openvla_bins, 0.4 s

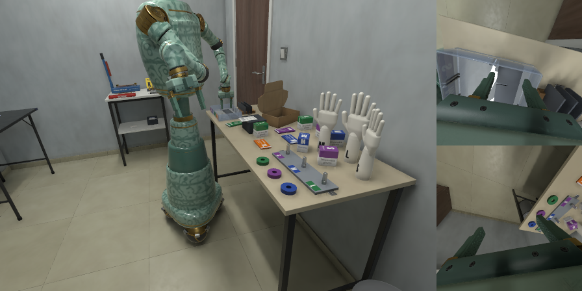R -99 -131 857, 31 93 19, 66 -35 66, 110. L 63 -295 1767, 5 91 42, 96 -15 22, 60. Base. Camera 525, -5 -90 -43

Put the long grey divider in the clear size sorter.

128 128 128 128 128 128 255 128 134 131 128 128 128 138 128 128 128
